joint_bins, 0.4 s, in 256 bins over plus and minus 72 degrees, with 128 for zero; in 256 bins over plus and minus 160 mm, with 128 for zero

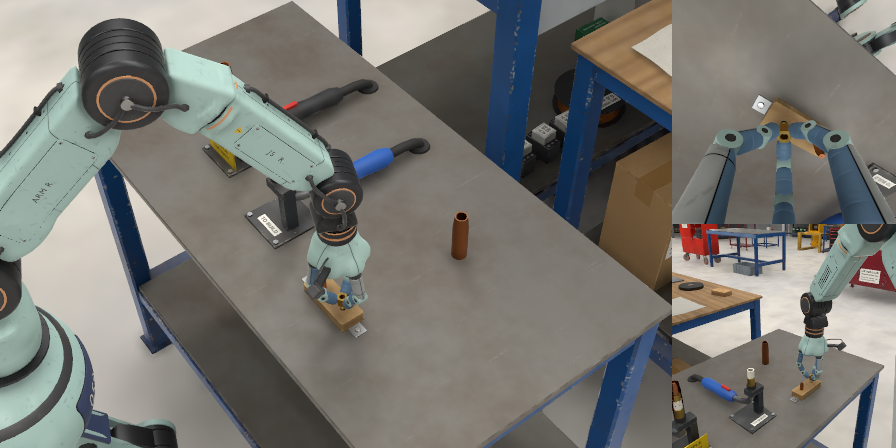R joints -2 28 105 0 37 -115, 468 15 851, 1 0 -100, -45 89 0, 11, tips 0 -14 146, 12 7 146, -11 6 146. Torso joints 233. Base. Camera 323 -964 2081, 10 67 -73, 98 -19 -5

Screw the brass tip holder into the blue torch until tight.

119 118 129 126 137 115 0 128 128 128 128 128 128 128 128 128 128 128 128 128
